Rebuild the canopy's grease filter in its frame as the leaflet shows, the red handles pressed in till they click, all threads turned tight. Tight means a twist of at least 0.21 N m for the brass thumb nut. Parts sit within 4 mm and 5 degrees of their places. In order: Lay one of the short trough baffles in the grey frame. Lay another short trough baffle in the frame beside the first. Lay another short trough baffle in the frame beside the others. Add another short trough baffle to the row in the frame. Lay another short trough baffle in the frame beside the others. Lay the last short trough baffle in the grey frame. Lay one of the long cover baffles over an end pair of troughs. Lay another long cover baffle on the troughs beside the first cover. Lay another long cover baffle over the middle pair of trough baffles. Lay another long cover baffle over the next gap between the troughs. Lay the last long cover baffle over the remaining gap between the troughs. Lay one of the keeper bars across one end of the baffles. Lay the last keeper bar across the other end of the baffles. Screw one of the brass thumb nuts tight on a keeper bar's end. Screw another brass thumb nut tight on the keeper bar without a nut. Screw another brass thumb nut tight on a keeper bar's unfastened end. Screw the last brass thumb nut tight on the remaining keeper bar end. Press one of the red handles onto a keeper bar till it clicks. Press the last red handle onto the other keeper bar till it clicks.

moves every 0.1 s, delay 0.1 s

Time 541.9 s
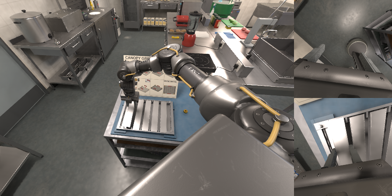C548 R473663379500600504599500489039e526566366 L349598241500600500582500557110e361508184 E465548

hold
R500506500
R501511500
R501511499
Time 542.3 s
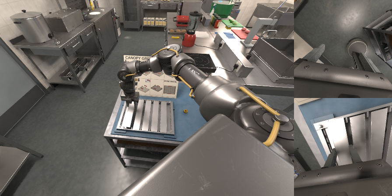C548 R473664379500600504599500489039e526566366 L349599241500600500582500557110e362508184 E465548

R500507498
R499505498498500500500
R499505500497500500500
R500507501497500500500
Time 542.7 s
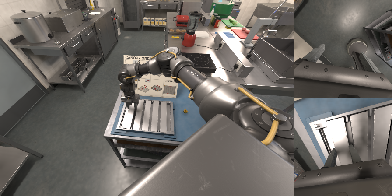C548 R473667379500600502599500489039e525569365 L349598241500600500582500557110e362508184 E465548

R501508500498500500500
R501506500
hold
hold
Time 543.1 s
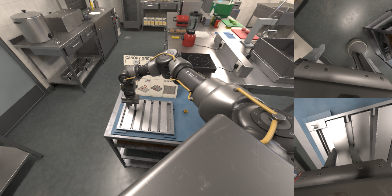C548 R473670379500600500599500489039e524571365 L349598241500600500582500557110e362508184 E465548

hold
R500500500500500500510
R500500500500500500507
hold
hold
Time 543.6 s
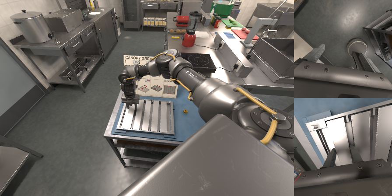C548 R473670379500600500599500489046e524571365 L349599241500600500582500557110e362508184 E465548

R500498499
R500488499e502489502
R501478500
R507475501
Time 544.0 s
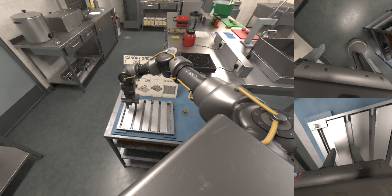C548 R473667378500600500599500489046e525570365 L349599241500600500582500557110e362508184 E465548

R516478502
R530485504501500500500
R543492505502500500490
R553497506
